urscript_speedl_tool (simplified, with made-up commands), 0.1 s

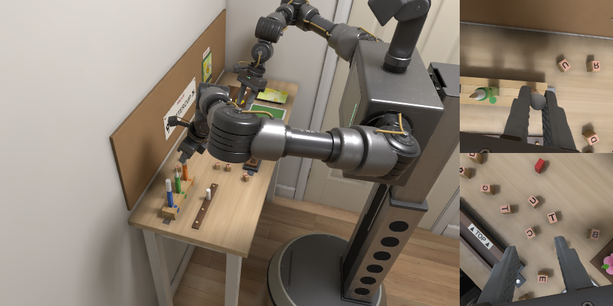R 75 769 1157, -29 93 -24, -64 0 77, 40. L -125 786 859, -38 91 17, 41 0 91, 14. Base. Camera 923, 2 66 75, 100 -3 0

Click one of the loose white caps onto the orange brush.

right: speedl(in_tool([0.000, 0.000, 0.000, 0.00, 0.00, 0.00]), a=5)
right: rq_move(162)
left: speedl(in_tool([0.000, 0.000, 0.000, 0.00, 0.00, 0.00]), a=5)
left: rq_move(176)
set_base([0.000, 0.000, 0.00])
